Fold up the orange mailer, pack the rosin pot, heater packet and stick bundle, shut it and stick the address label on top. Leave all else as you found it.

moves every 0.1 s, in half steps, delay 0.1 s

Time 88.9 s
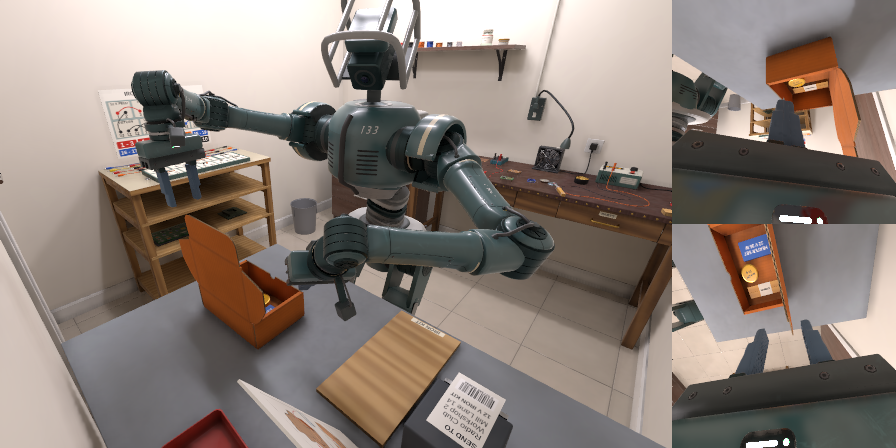C526 R421561407503600499435502424044e416526479 L482593382459570558411483457000e576566371

R546500447506500503500 L480496427544446503500
R523500472 L460500427540450505500
R509500491500500502500 L445502433532458504500
L437508452518476502500
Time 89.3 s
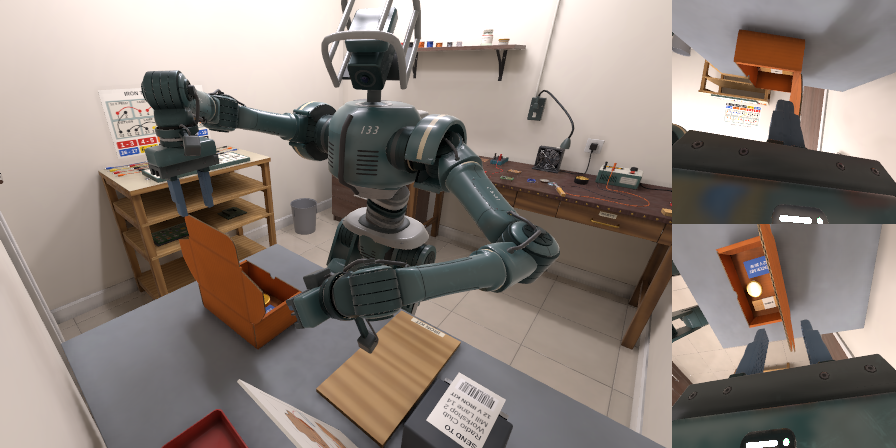C526 R428561400502600502435503424044e423525471 L475593367436552557432498426000e576570372

L437510471506490501500
L459508487
hold
hold
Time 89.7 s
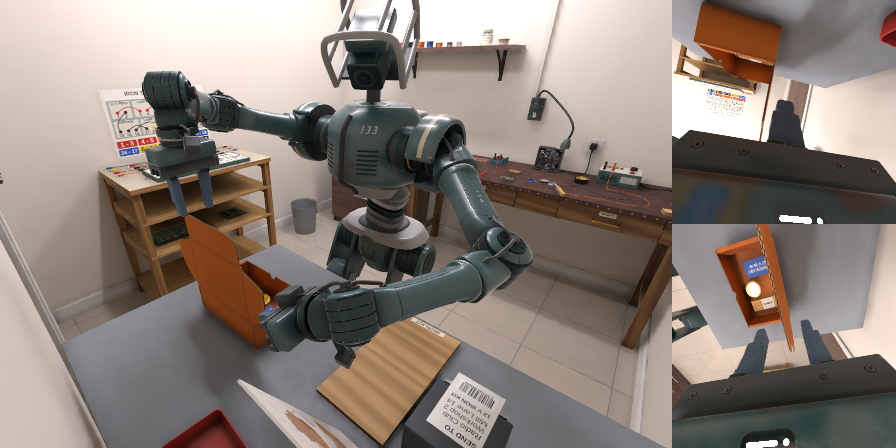C526 R428561400501600502435502424044e423525471 L466594363434550556436500424000e567571371

R500500500
R498504500
R500522502
R502542502498500502468
